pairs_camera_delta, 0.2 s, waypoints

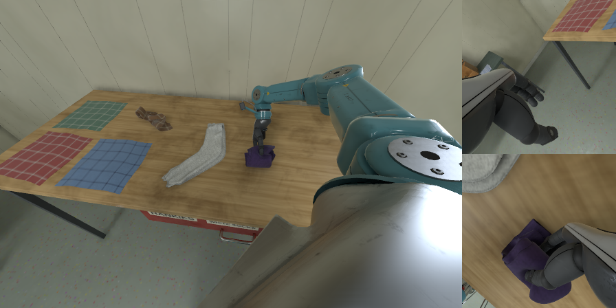R 114 -1 635, 4 89 -45, -1 45 89, 16, tips 15 32 125, 21 63 126, 4 63 124. L -573 275 242, 1 67 74, 89 34 -31, 50, tips 15 -14 124, 21 -79 125, 4 -79 125. Base. Head -45 48. Camera 1316, 0 -67 -74

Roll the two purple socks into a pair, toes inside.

R: position x=+0 y=+0 z=+3 rotation rx=+3.0 ry=+0.0 rz=+0.0 grip=-1 thumb thumb_x=+0 thumb_y=+1 thumb_z=+0 index index_x=+0 index_y=-1 index_z=+0 middle middle_x=+0 middle_y=+2 middle_z=+1 | L: position x=+0 y=+0 z=+0 grip=+1 thumb thumb_x=+0 thumb_y=+0 thumb_z=+0 index index_x=+0 index_y=+0 index_z=+0 middle middle_x=+0 middle_y=+0 middle_z=+0 | base forward=+0 left=+0 turn_left=+0.0
